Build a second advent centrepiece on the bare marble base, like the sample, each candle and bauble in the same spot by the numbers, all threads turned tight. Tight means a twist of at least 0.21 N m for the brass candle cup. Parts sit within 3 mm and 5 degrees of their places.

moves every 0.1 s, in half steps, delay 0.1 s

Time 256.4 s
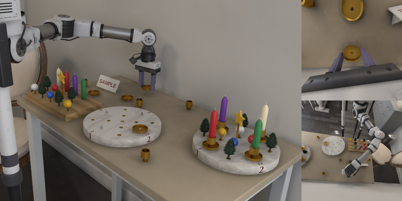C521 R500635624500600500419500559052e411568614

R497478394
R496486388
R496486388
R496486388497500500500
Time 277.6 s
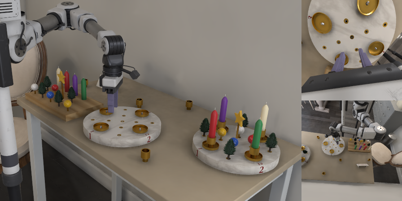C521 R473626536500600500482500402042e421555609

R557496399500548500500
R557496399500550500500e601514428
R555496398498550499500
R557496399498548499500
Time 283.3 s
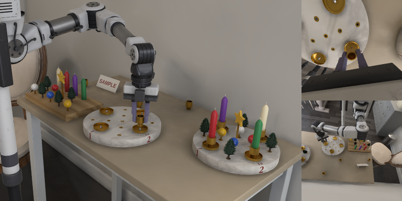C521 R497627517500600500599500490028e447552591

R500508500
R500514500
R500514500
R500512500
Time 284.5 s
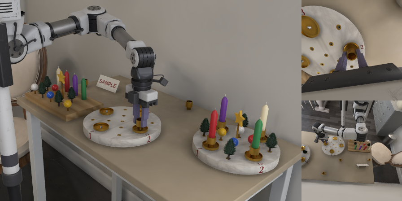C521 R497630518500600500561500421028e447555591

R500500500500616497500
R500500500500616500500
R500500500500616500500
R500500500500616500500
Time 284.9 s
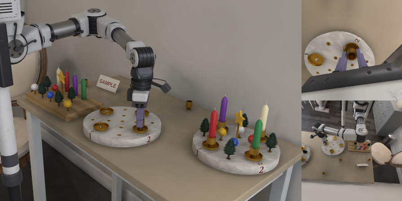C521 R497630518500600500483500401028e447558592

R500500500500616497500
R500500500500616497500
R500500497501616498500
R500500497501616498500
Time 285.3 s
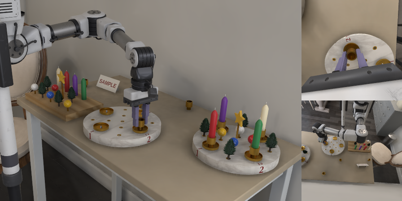C521 R497630518500600500423500437028e447559592

R500500497501616498500
R498500499500616500500
R498500499501616498500
R498500499501616498500
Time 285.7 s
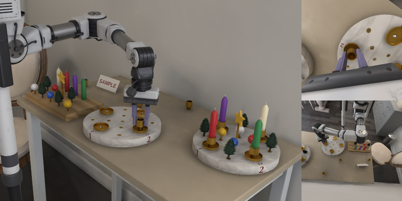C521 R497630518500600500403500523028e447561592

R498500499501618498500
R498500499500618500500
R498500499500616500500
R497500497500616500500
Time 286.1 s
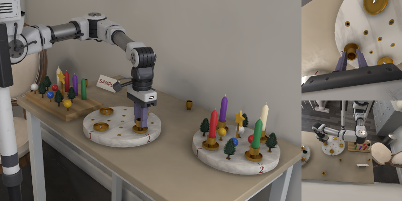C521 R497630518500600500451500587028e447562592

R498500499501616498500e500510500
R498500499501616498500
R497500500500616500500
R497500500500608500500
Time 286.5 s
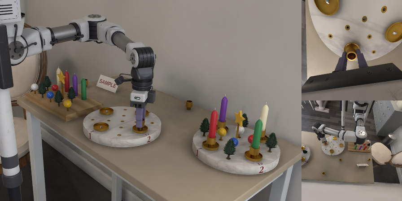C521 R497630518500600500530500595028e447563592

R497500500500570500500
R497500500500530500500
hold
hold
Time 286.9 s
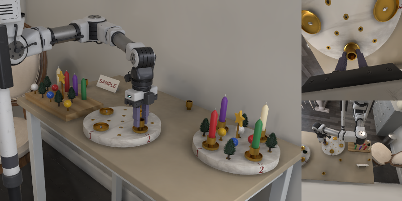C521 R497630518500600500567500574028e447564593

R497500500500498500510
R497500500500498500508
hold
hold
hold
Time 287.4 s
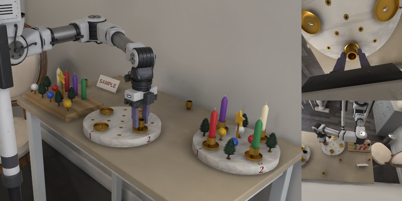C521 R497630518500600500567500575037e447564593

hold
R500500500500492500500
R500500500500454500500
R500500500499410502500
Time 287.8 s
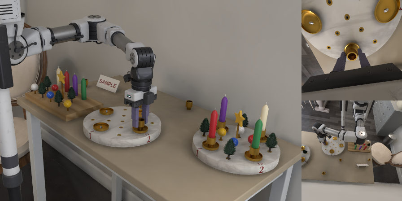C521 R497630518500600500563500578036e447564593

R500500500499386502500
R500500500499382502500
R500500500500382500500
R500500500499382502500
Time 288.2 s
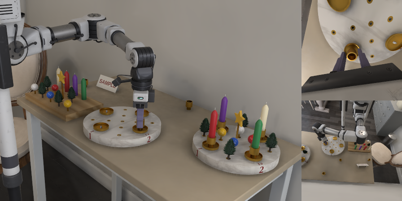C521 R497630518500600500489500599036e447562593

R500500500499382502500
R502500501499382502500
R500500500499382502500
R500500500499382502500e500500500
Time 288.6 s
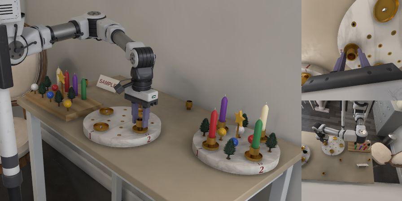C521 R497630518500600500419500559036e447560592

R500500500499382502500
R500500500500382500500
R500500500500380500500
R500500500499382502500
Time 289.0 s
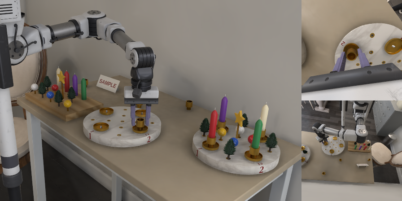C521 R497630518500600500402500479036e447559592

R500500500499382502500
R500500500499382502500
R500500500500382500500
R500500500500382500500
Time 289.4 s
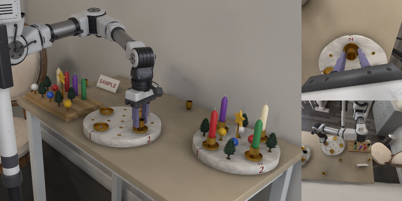C521 R497630518500600500450500413036e447557592

R500498500499382502500
R500500500499382502500
R500500500499380502500
R500500500500380500500
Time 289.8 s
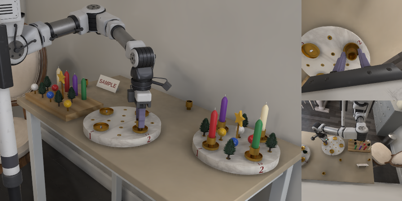C521 R497630518500600500531500405036e447554591

R500500500500382500500
R498500499499382502500e501490496
R500500500499382502500
R500500500499390502500
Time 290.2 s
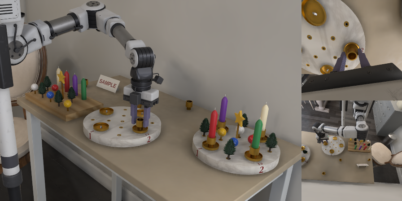C521 R497630517500600500591500460036e447551590

R503500500500428500500
hold
hold
R500500500500500500500
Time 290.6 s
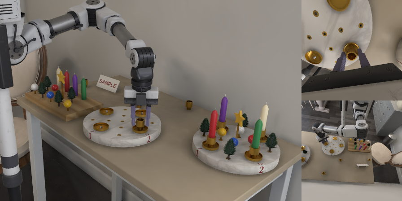C521 R497630518500600500600500501036e447549589

R500500500500500500464
hold
hold
hold
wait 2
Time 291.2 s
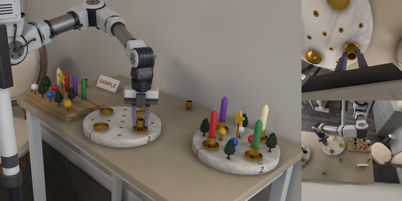C521 R497630518500600500600500501028e447549589

R502500501500526500500
R502500501500570500500
R502500501500604500500
R502500501501616498500
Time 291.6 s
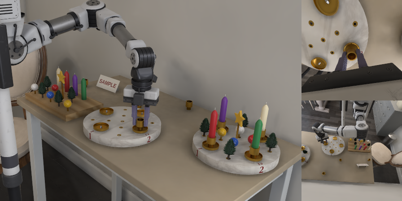C521 R497630518500600500595500470028e447550590

R502498501501618498500
R502498501500618497500
R503498500500618497500
R503498500500618497500
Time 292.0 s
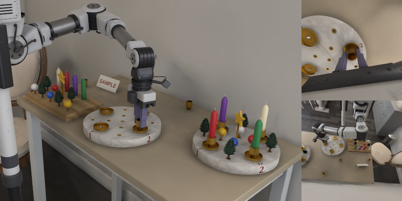C521 R497631518500600500542500409028e447553591

R503498500500618497500
R503498500500618497500
R503498500500620497500
R501498498501620498500
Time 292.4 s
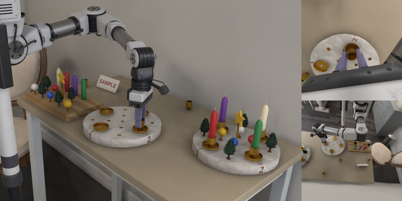C521 R497631518500600500461500408028e447556591

R501498498501618498500
R501498498501618498500
R501498498500618497500e498520506
R501498498498618499500
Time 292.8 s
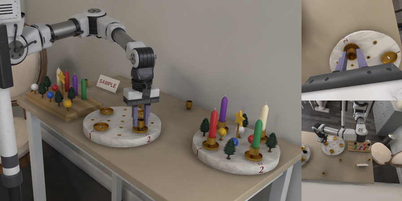C521 R497631518500600501405500468028e447558592

R501498498498618499500
R501498498500620497500
R501498498500620497500
R501498498500618497500
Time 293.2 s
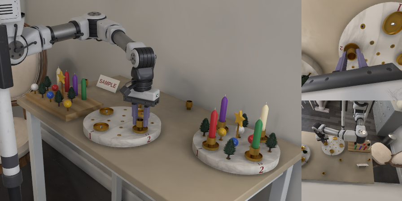C521 R497631518500600500413500549028e447561592

R501498498501618498500
R501498498500618497500
R500498500500618497500
R500498500501618498500
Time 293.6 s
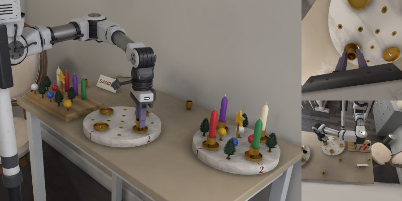C521 R497631518500600500478500597028e447562592

R500498500500618500500
R500498500500620500500
R500498500501594498500
R500498500500550500500
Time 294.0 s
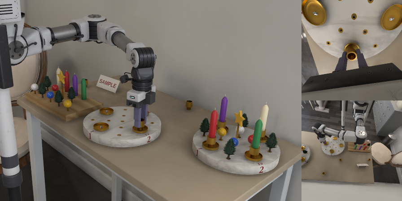C521 R497631518500600500557500582028e447563592

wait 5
R500496500
hold
hold
R500496500500500500510
R500496500500500500508
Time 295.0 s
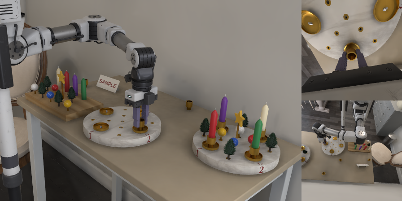C521 R497631518500600500567500575028e447563592

hold
hold
R500500500500474500500
R500502500500430500500
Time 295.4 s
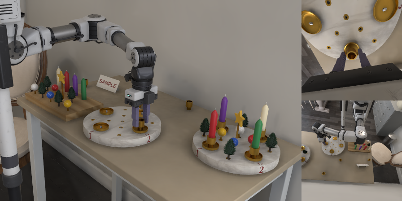C521 R497630518500600500566500575036e447563592

R500500500500396500500
R500500500499384502500e500500500
R500500500499382502500
R500502500499382502500
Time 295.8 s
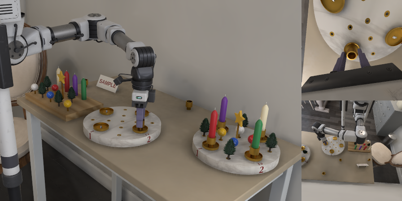C521 R497630518500600500500500600036e447562592

R500500500500382500500
R500500500500382500500
R500500500499382502500
R500500500499382502500
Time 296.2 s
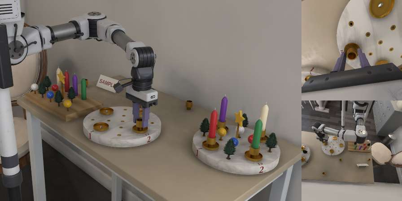C521 R497630518500600500426500567036e447561592

R500500500499380502500
R498500499500380500500
R500500500500382500500
R500498500500382500500e499498502
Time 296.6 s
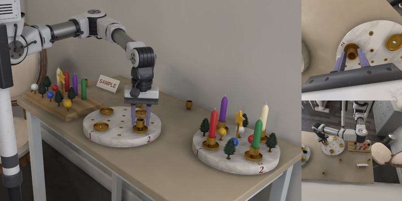C521 R497630517500600500401500489036e447559592

R500500500499382502500
R500500500499382502500
R500500500500382500500
R500500500500382500500
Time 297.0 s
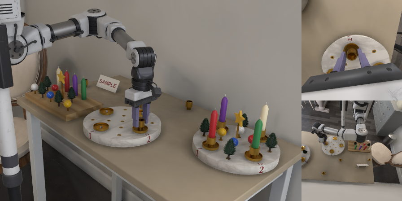C521 R497630518500600500441500419036e447558592

R500500500499382502500
R500500500499382502500
R500500500500382500500
R500500500500382500500
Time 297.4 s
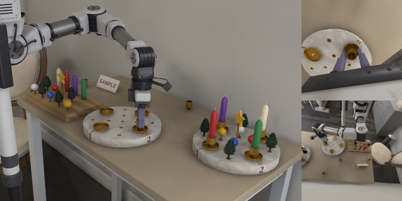C521 R497630518500600500521500402036e447555591

R500500500500382500500
R500500500499382502500
R501500498499406502500
R500500500500450500500
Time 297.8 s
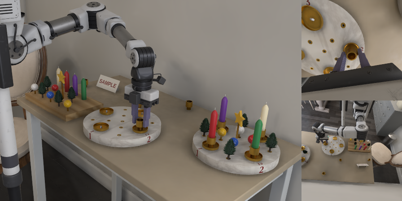C521 R497630518500600500586500449036e447552590

hold
hold
R500500500500502500464
hold
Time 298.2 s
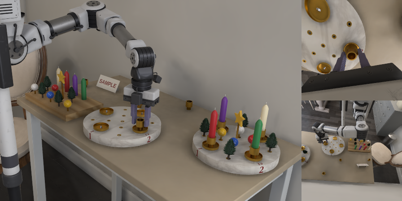C521 R497630518500600500592500460036e447550590

hold
hold
hold
hold
R501500498500524500500
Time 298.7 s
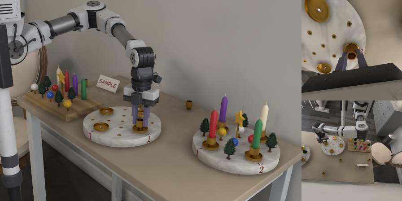C521 R497630518500600500591500460028e447550590

R501500498500568500500
R501500498500604500500
R501498498498618499500
R501498498500620497500
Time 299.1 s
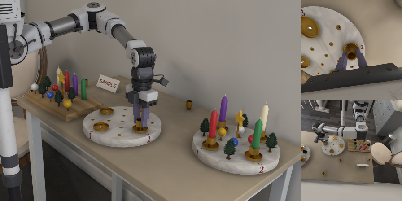C521 R497630518500600500568501427028e447552590

R501498498500620497500
R501498498500618497500
R501498498498618499500
R501498498498618499500
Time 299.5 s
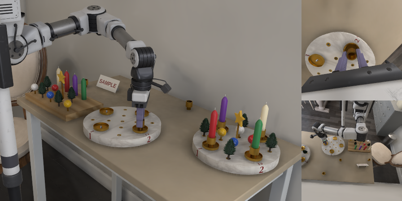C521 R497630518500600500481500402028e447555591

R501498498500618500500
R501498498500618497500
R501498498500620497500
R501498498500620497500
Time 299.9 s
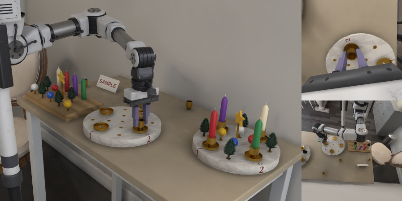C521 R497630518500600500420500440028e447557592

R501498498501618498500
R501498498501618498500e499518504
R501498498501618498500
R501498498498618499500
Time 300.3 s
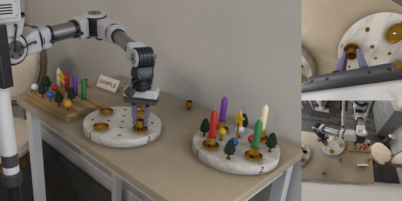C521 R497630518500600500405500530028e447560592

R501498498500618497500
R501498498500618497500
R501498498500620497500
R501498498501620498500
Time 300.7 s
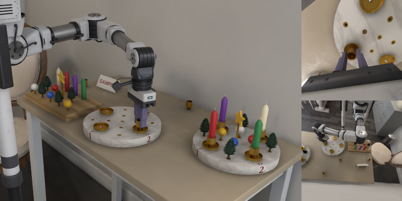C521 R497630518500600500458500591028e447562592

R501498498500618497500
R501498498500618497500
R501498498498618499500
R501498498500594500500
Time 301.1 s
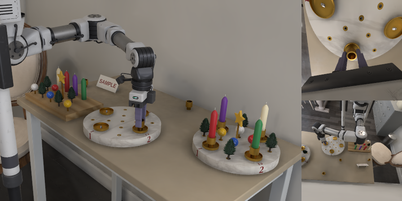C521 R497630518500600500540500592028e447563592

R501498498500550500500
hold
hold
hold
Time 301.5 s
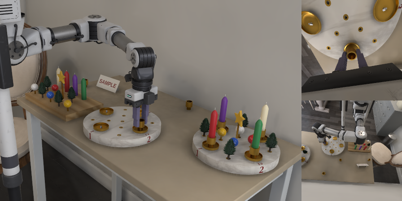C521 R497630518499600500567500574028e447564592

R501498498498498499510
R501498498498498499508
hold
hold
hold
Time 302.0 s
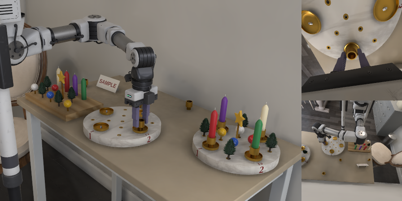C521 R497630517500600500567500574038e447564592

hold
R499500502500476500500
R499500502500436500500
R500500500500404500500
